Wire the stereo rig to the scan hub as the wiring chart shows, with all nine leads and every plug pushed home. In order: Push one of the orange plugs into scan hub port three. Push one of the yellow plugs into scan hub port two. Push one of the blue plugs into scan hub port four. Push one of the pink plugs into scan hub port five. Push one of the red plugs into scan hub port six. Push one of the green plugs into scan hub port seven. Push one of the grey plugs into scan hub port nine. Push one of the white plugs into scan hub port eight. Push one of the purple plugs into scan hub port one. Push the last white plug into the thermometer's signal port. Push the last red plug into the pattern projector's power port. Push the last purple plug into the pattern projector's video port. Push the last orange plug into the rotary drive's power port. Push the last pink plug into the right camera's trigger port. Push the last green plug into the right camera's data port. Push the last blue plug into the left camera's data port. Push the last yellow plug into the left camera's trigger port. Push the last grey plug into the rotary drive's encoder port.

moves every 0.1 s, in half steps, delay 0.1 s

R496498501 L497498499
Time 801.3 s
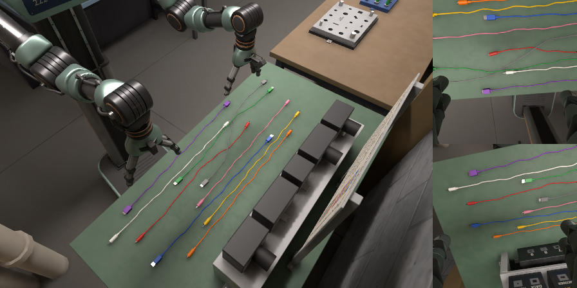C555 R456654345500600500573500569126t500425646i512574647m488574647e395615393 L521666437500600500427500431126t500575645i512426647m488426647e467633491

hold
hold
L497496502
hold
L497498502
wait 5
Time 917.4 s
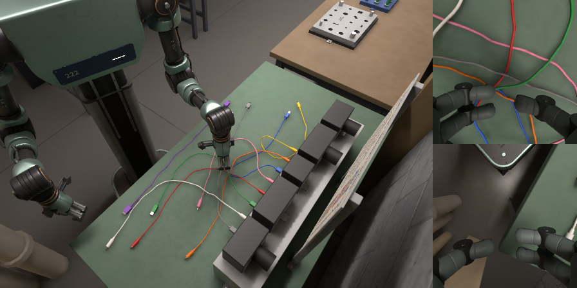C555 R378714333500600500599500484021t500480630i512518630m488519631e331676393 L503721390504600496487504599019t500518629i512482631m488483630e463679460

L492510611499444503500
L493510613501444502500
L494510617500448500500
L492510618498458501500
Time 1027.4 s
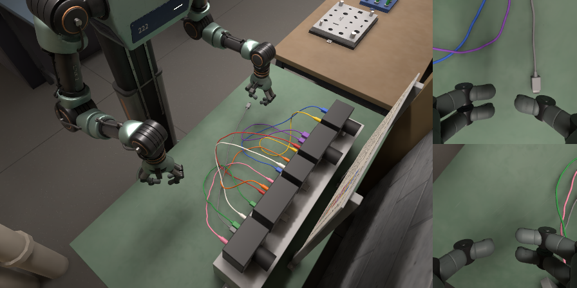C555 R456693352500600500598500518021t500481630i512519630m488518631e391655393 L542716460505600500416504554020t500519630i512482631m488482630e480656511

L457548541498480501500
L473530525
L491512511500500500500
hold
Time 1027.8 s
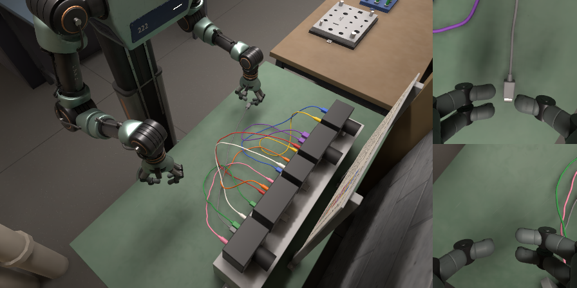C555 R456693352500600500598500518021t500481630i512519630m488518631e391655393 L534725468505600500410504542020t500519630i512482631m488482630e472653519

L500498500
hold
hold
hold
L497508502500498500500t500503500i500497500m500498500
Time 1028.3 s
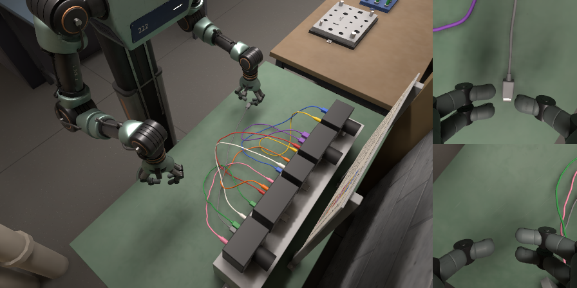C555 R456693352500600500598500518021t500481630i512519630m488518631e391655393 L534725468505600500410505543020t500519630i512482631m488482630e472653519

L496520501500496500500
L496538501499496498500m500498500
L497548502499496498500
L497540502
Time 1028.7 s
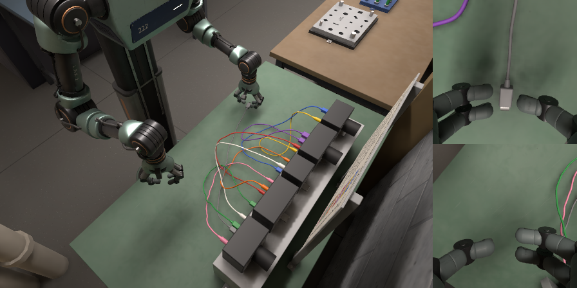C555 R456693352500600500598500518021t500481630i512519630m488518631e391655393 L533731468505600500409505540025t500521629i512480631m488480631e471653518

L498526501
L498512501
hold
hold
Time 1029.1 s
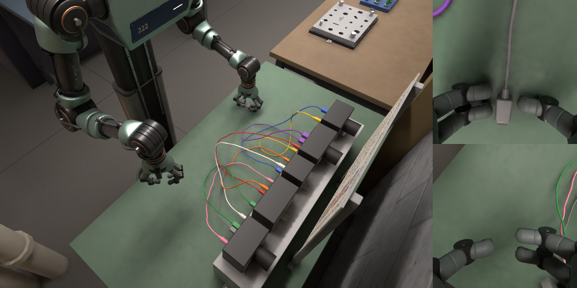C555 R456693352500600500598500518021t500481630i512519630m488518631e391655393 L533736468506600500408505540025t500521629i512479631m488480631e471654517

Lt500495501i500505500m500505500
hold
Lt500495501i500505500m500505500
Li500505500m500505500
Lt500503501i500505500m500501500
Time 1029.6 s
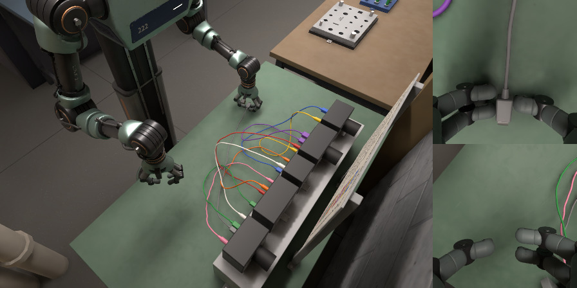C555 R456693352500600500598500518021t500481630i512519630m488518631e391655393 L533736468506600500408505540016t500516629i512484631m488484631e471654516

Li500505500
Li500505500
Li500505500m500499500
Li500505500
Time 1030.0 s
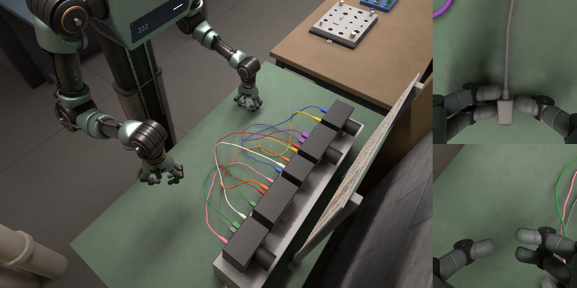C555 R456693352500600500598500518021t500481630i512519630m488518631e391655393 L533736468506600500408505540014t500518629i512489631m488485631e472654516

Li500505500
Lt500493497i500504497m500506497
Lt500486493i500508494m500511494
Lt500482489i500512491m500514492
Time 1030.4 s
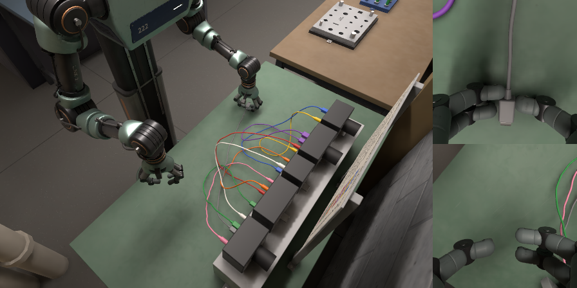C555 R456693352500600500598500518021t500481630i512519630m488518631e391655393 L533736468506600500408505540012t500518629i512492631m488485630e472654516

Lt500483491i500513492m500513494
Lm500513494
Li500514492m500514493
Lt500483490
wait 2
L501486502500504500500
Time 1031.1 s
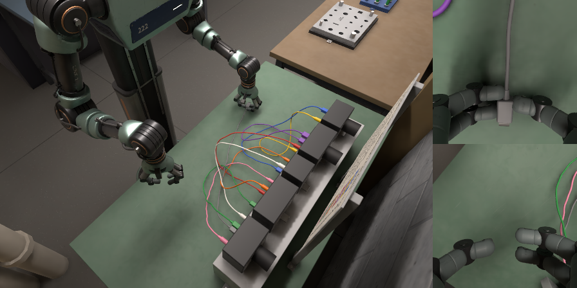C555 R456693352500600500598500518021t500481630i512519630m488518631e391655393 L533736468506600500408505540009t500515629i512492630m488487630e471654516

L502466499500510500500
L509440484500528500500
L519422471503544501500
L529418454503558501500
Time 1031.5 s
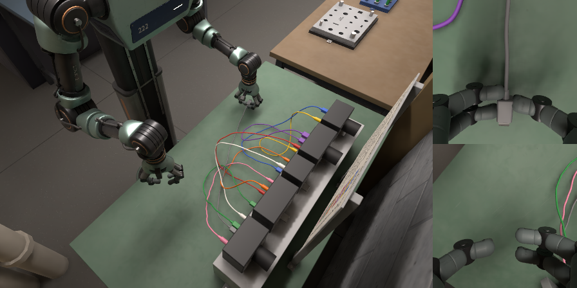C555 R456693352500600500598500518021t500481630i512519630m488518631e391655393 L534729467506600500413505549009t500515629i512492630m488487630e471653517

L536426442504566502500
L542428436506570501500
L540432435504570499500
L544434432502572499500
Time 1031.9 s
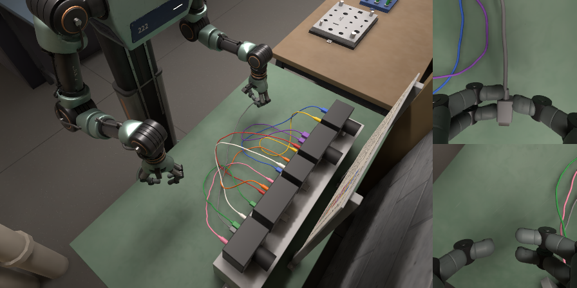C555 R456693352500600500598500518021t500481630i512519630m488518631e391655393 L541712455505600500445503583009t500515629i512492630m488487630e477657506

L545440431502570499500
L546448428503568498500
L547452423503568498500
L549456419502558499500
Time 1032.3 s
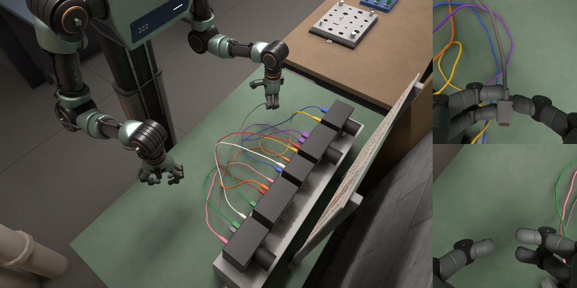C555 R456693352500600500598500518021t500481630i512519630m488518631e391655393 L551699439506600499495501600009t500515629i512492630m488487630e487658488

L548460425502544499500
L537468444502526499500
L523478463499510498500
L509490484
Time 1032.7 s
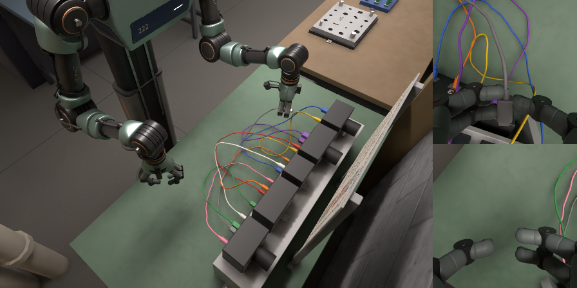C555 R456693352500600500598500518021t500481630i512519630m488518631e391655393 L561691423506600499529499596009t500515629i512492630m488487630e498654472

hold
hold
L499498503
B500499499
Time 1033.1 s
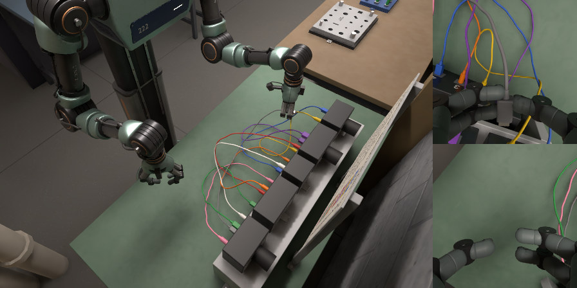C555 R456693352500600500598500518021t500481630i512519630m488518631e391655393 L562690421506600498530500596009t500515629i512492630m488487630e499654470

B498493490
B493482475
B488469459
B484459446
